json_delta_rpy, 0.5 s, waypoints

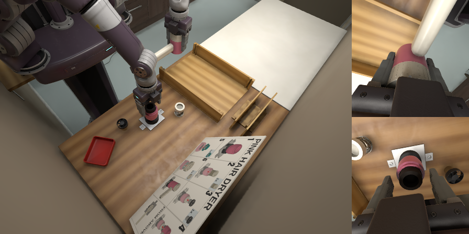R 434 25 959, 0 -1 -100, 0 -100 1, 72. L 334 284 1054, 0 1 -100, -98 -19 0, 58. Base. Camera 752 -204 1551, -31 39 -87, 73 68 5

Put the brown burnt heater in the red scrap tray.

{"right": {"position": {"x": 0.4, "y": 0.0, "z": 5.4}, "grip": 0.39}, "left": {"position": {"x": 0.3, "y": 0.0, "z": 0.1}, "grip": 0.51}, "base": {"forward": 0.2, "left": -0.1, "turn_left": 0.0}}
